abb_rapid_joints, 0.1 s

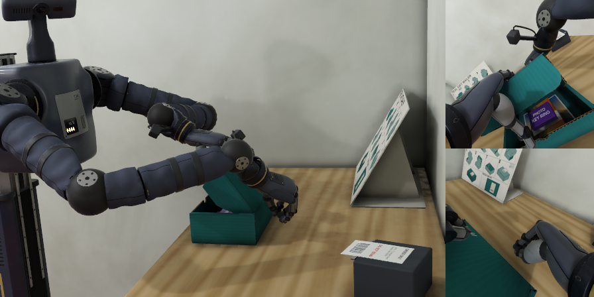R joints 58 22 -54 69 71 -56 18, 659 -32 63, -18 43 -88, 92 38 0, 0, tips 13 42 123, 22 49 125, 4 51 125, -13 51 122, -27 53 109. L joints 67 23 -80 121 13 -97 81, 523 10 139, 37 -2 -93, -93 4 -37, 96, tips 13 37 106, 21 -120 115, 4 -120 117, -13 -121 113, -28 -117 92. Torso joints 665. Base. Camera 943 -1356 510, -29 93 -21, 96 28 -6
T_ROB_R: MoveAbsJ [58.4,21.9,-53.7,69.4,70.7,-56.5,18.5], vmax, fine, tool0;
T_ROB_R: g_MoveTo 0.0;
T_ROB_R: Set_thumb [12.7,41.7,123.5];
T_ROB_R: Set_index [21.6,49.3,125.3];
T_ROB_R: Set_middle [4.1,50.6,125.3];
T_ROB_R: Set_ring [-13.0,51.2,122.0];
T_ROB_R: Set_little [-27.5,53.3,109.1];
T_ROB_L: MoveAbsJ [67.1,23.4,-79.8,121.1,12.9,-97.0,81.3], vmax, fine, tool0;
T_ROB_L: g_MoveTo 96.0;
T_ROB_L: Set_thumb [13.4,36.7,105.5];
T_ROB_L: Set_index [20.8,-119.9,115.2];
T_ROB_L: Set_middle [3.8,-120.3,116.8];
T_ROB_L: Set_ring [-12.8,-120.9,112.9];
T_ROB_L: Set_little [-28.4,-117.4,92.0];
Set_torso [665.3];
Set_base [0.0,0.0,0.0];

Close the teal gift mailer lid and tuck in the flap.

T_ROB_R: MoveAbsJ [58.4,21.9,-53.7,69.4,70.7,-56.5,18.4], vmax, fine, tool0;
T_ROB_R: Set_thumb [13.5,43.5,123.1];
T_ROB_R: Set_index [21.4,48.3,125.7];
T_ROB_R: Set_middle [4.3,49.2,124.5];
T_ROB_R: Set_ring [-13.0,51.2,122.1];
T_ROB_R: Set_little [-27.4,53.7,109.1];
T_ROB_L: MoveAbsJ [67.7,22.2,-78.1,120.9,15.9,-100.1,81.2], vmax, fine, tool0;
T_ROB_L: Set_thumb [12.9,36.7,105.8];
T_ROB_L: Set_index [20.9,-119.8,114.7];
T_ROB_L: Set_middle [3.9,-120.8,116.9];
T_ROB_L: Set_ring [-12.7,-121.0,113.2];
T_ROB_L: Set_little [-28.4,-117.3,92.1];
Set_base [0.1,0.0,0.0];
